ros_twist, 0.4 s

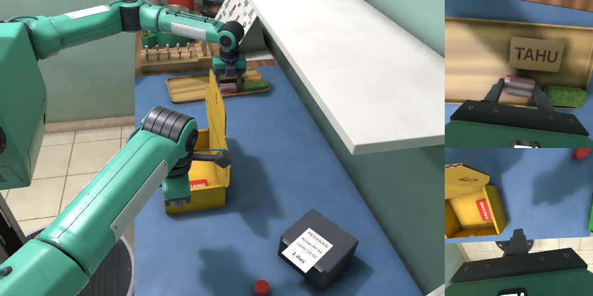R 461 -291 136, 1 17 -99, -2 -99 -17, 0. L 700 323 18, 0 15 -99, 100 -7 -1, 63. Base. Camera 448 -800 706, 16 74 -65, 98 -20 1

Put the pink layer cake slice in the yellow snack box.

right_twist: {linear: {x: -0.001, y: 0.000, z: 0.001}, angular: {x: 0.00, y: 0.00, z: 0.00}}
right_gripper: {position: 0.000}
left_twist: {linear: {x: 0.000, y: 0.000, z: 0.108}, angular: {x: 0.00, y: 0.01, z: 0.00}}
left_gripper: {position: 0.061}
cmd_vel: {linear: {x: 0.000, y: 0.000}, angular: {z: 0.000}}
